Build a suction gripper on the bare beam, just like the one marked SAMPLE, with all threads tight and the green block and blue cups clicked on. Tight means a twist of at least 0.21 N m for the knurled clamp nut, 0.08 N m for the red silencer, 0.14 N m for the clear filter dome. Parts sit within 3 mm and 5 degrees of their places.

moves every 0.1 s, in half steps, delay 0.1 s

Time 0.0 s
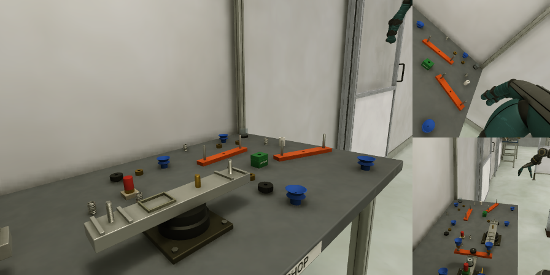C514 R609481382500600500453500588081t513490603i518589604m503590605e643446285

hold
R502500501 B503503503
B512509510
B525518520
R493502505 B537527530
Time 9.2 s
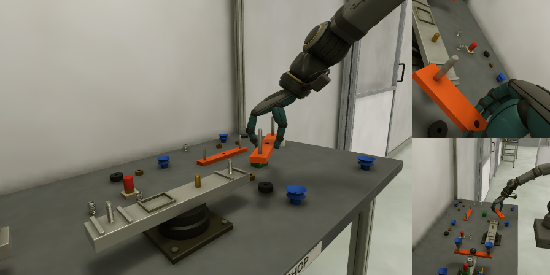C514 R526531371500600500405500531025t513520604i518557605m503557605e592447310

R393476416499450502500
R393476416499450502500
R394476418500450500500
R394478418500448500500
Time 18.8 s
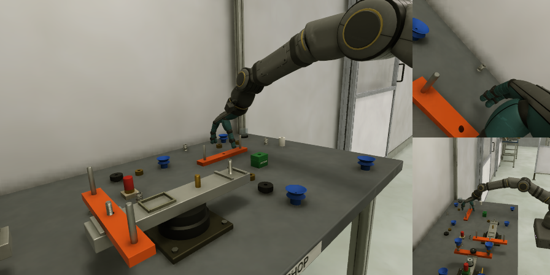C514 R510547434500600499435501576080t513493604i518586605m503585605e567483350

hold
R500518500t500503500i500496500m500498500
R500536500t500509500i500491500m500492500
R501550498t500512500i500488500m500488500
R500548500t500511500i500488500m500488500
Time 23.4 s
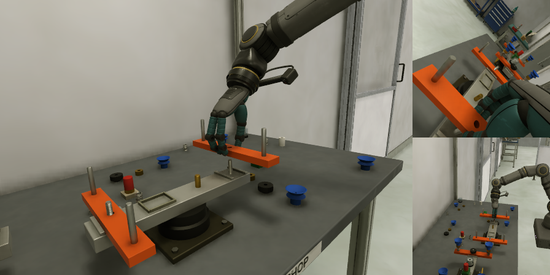C514 R509530359500600500423500436025t513519604i517556605m503557605e585456333

R501512498
R493512499
R487512500
R492512501
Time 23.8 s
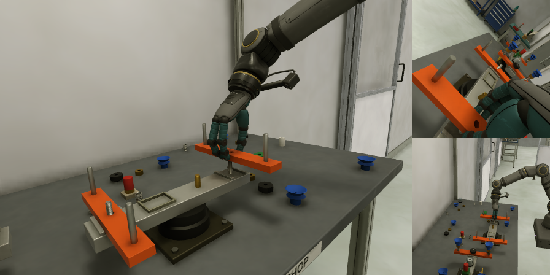C514 R509532359501600501423501436025t513519604i517556605m503557605e585457333

R499510502
R504506501t500514497
hold
hold
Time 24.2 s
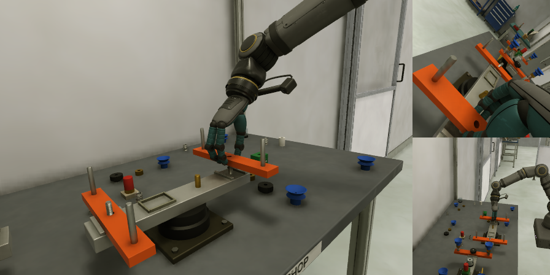C514 R509534359501600501423501436025t512519604i517556605m503557605e584457334

hold
hold
R502512501
R502524501
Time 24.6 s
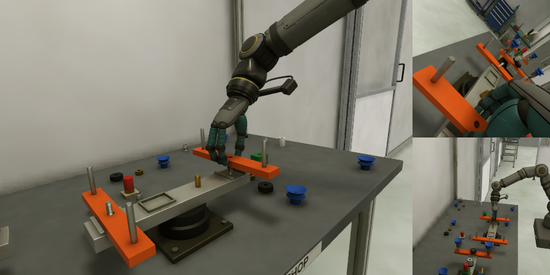C514 R509534359501600501423501436025t512519604i517556605m503557605e584457334

R502528501
R502522501
R500512500
R500506500
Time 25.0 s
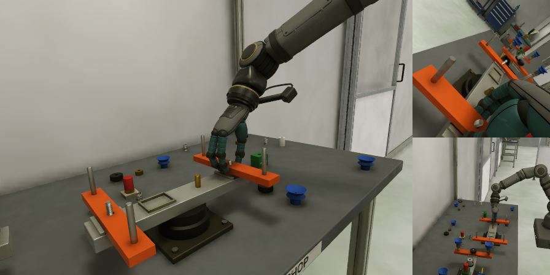C514 R509538359501600501423501436025t512519604i517556605m503557605e584458336

R498504499
R498504499
hold
R500504500
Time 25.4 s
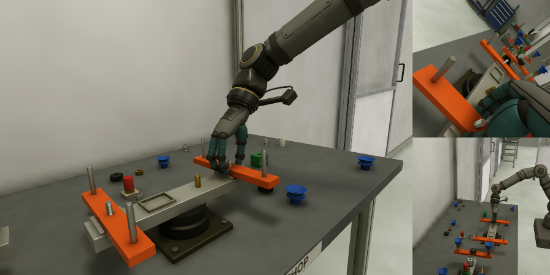C514 R509539359501600501423501436025t512518605i517556605m503557605e584458336

hold
hold
R500500500
R500496500
R500494500500502500500
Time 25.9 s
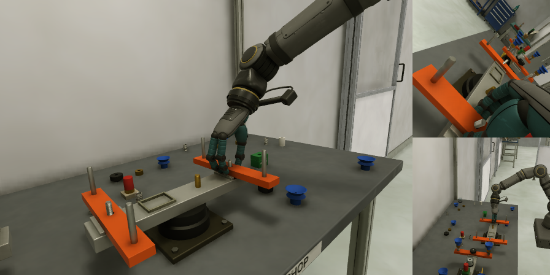C514 R509539359501600501423501436025t512518605i517556605m503557605e584458336

R502496501
R502498501502504501500
R502500501
R500502500
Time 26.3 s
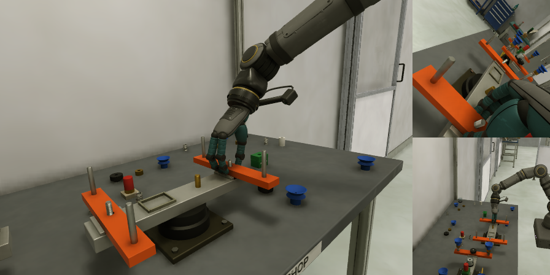C514 R509539359500600501422501437025t512518605i517556605m503557605e584458335

hold
R498504499
hold
hold
